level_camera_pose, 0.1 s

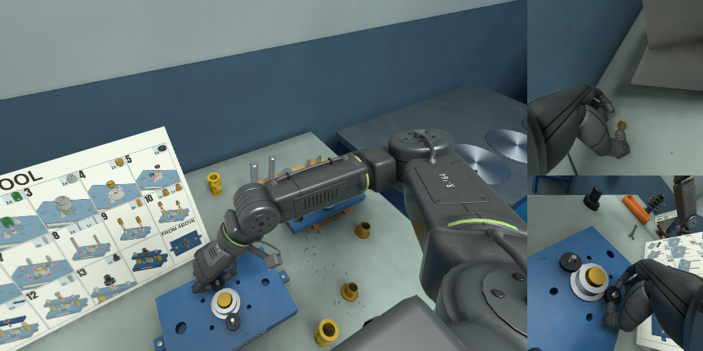R -93 517 195, -1 100 0, -88 -1 -48, 13, tips 14 21 91, 15 56 92, 5 38 53, -8 36 47, -19 35 43. L -631 544 183, 0 100 0, -4 0 -100, 19, tips 13 -17 91, 14 -61 92, 5 -36 62, -8 -34 56, -18 -32 50. Base. Head -27 46. Camera 555, 0 72 69, 100 0 0
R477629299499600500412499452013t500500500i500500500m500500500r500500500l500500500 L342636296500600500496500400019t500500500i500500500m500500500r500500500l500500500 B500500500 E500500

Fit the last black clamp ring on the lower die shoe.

R477630299499600500412499452000t500504498i501492496r500499500
